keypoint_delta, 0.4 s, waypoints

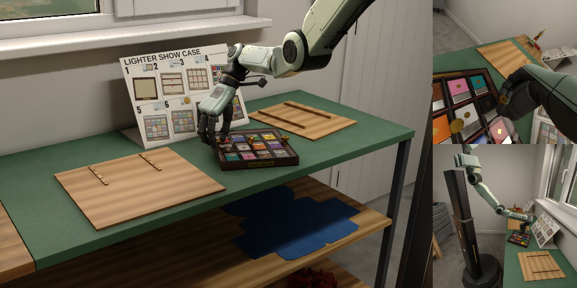R 6 577 1370, -1 100 0, -69 0 -72, 27, tips 20 33 149, 31 79 150, 8 79 150, -13 48 80. Base. Camera 629, 0 40 92, 100 -1 0

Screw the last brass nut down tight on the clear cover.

R499499500489500500516501501t500504499i499499499m500498500r500500500 B500500500
